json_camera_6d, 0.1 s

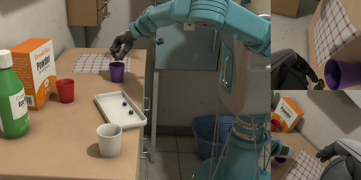R 86 -382 1088, -1 90 43, -100 -3 5, 96, tips 15 -12 123, 21 106 124, 4 106 125. L -82 -120 1114, -50 86 13, 51 41 -76, 2, tips 18 -34 107, 18 -58 109, 7 -44 67. Camera 474, 1 -90 -43
{"right": {"position": [0.086, -0.382, 1.088], "rotation": [-0.062, 0.431, -0.900, -0.998, -0.035, 0.053], "gripper": 0.096, "thumb": [0.015, -0.012, 0.123], "index": [0.021, 0.106, 0.124], "middle": [0.004, 0.106, 0.125]}, "left": {"position": [-0.082, -0.120, 1.114], "rotation": [0.705, 0.307, 0.639, 0.507, 0.411, -0.757], "gripper": 0.002, "thumb": [0.018, -0.034, 0.107], "index": [0.018, -0.058, 0.109], "middle": [0.007, -0.044, 0.067]}}

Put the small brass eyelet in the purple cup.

{"right": {"position": [0.085, -0.381, 1.088], "rotation": [-0.063, 0.430, -0.900, -0.998, -0.034, 0.053], "gripper": 0.096, "thumb": [0.015, -0.012, 0.123], "index": [0.021, 0.106, 0.124], "middle": [0.004, 0.106, 0.125]}, "left": {"position": [-0.082, -0.122, 1.127], "rotation": [0.707, 0.307, 0.637, 0.501, 0.420, -0.757], "gripper": 0.000, "thumb": [0.018, -0.036, 0.106], "index": [0.019, -0.056, 0.107], "middle": [0.007, -0.044, 0.067]}}
